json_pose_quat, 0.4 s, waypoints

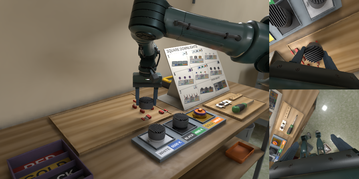R 399 -119 312, 0 0 -100, 0 -100 0, 110. L 290 535 84, 1 0 -100, -10 99 0, 58. Base. Camera -494 521 447, 93 7 -37, 8 -100 1
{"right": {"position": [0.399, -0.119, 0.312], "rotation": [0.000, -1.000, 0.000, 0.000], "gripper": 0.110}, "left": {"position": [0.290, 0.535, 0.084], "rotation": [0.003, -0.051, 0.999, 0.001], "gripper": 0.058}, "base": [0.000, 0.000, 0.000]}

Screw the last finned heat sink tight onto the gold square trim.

{"left": {"position": [0.294, 0.503, 0.098], "rotation": [0.002, -0.214, 0.977, 0.001], "gripper": 0.052}}
